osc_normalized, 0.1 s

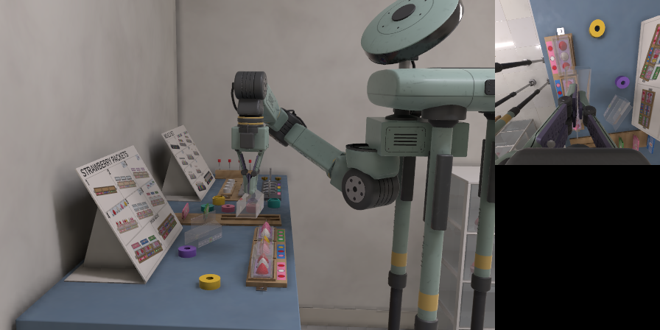R 534 77 202, 0 1 -100, 99 -13 0, 1. Base. Camera 468 1220 447, 6 -98 -16, -100 -6 1

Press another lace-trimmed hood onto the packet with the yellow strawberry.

[-0.056, -0.091, -0.056, 0.012, 0.005, 0.058, 1.00, 0.000, 0.000, 0.000]
